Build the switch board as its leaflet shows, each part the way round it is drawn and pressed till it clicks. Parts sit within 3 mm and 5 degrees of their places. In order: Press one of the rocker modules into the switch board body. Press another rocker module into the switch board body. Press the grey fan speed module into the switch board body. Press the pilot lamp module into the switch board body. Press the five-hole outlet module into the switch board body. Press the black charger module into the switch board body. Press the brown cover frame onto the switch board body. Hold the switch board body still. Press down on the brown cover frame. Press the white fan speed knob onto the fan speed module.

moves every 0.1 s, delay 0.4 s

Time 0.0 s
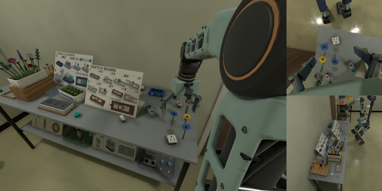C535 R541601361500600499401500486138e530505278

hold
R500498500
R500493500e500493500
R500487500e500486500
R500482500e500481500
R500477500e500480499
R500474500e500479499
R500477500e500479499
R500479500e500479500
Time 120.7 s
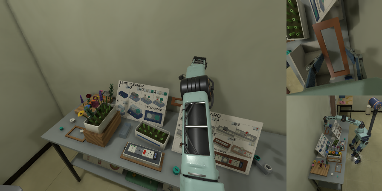C535 R578631423500600500529500596085e544555342

R468481464e470457466
R465495463
R462506464
R461514466
R461518468
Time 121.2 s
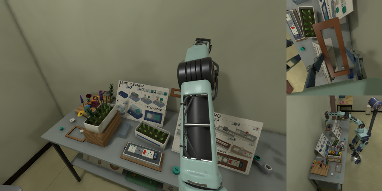C535 R570607412500600501529499596085e535536330

R462521469
R461524470
R461525472
R461526473499501501500
R463527474
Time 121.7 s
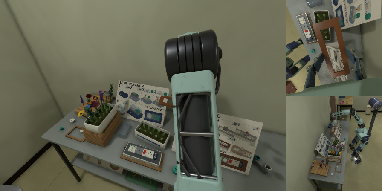C535 R550610393501600501530499596085e521519311

R463530475
R464532476500500500500
R465533477
R467535479
R469537480
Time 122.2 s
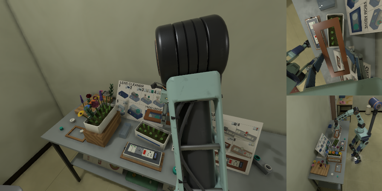C535 R528625377500600500530500595085e515514300

R470542482
R474543485
R480544489
R487542492
R493534496
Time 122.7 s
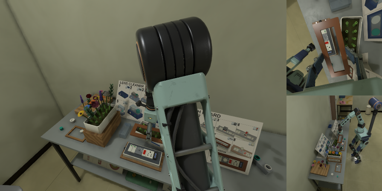C535 R509644365501600500530500595085e508515299

R497524498
R499512499
hold
hold
hold
